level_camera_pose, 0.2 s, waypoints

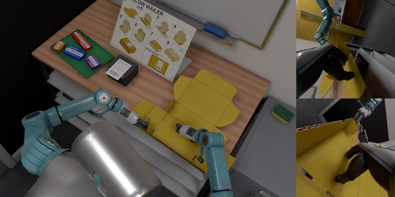R 234 1214 610, 19 93 32, -82 -3 57, 76, tips 12 1 124, 20 92 125, 4 92 125. L 13 1203 674, 48 84 26, -71 20 67, 45, tips 15 -17 124, 21 -77 125, 4 -76 125. Base. Camera 1991, 4 83 55, 100 -4 0
R558803402519593532418497557076t500500500i500500500m500500500 L503801418548584526429520567045t500500500i500500500m500500500 B500500500

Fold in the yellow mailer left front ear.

R559806402518593531418498557074t504502501i502500501 L512799418543589514429524566046i500499500m500499500
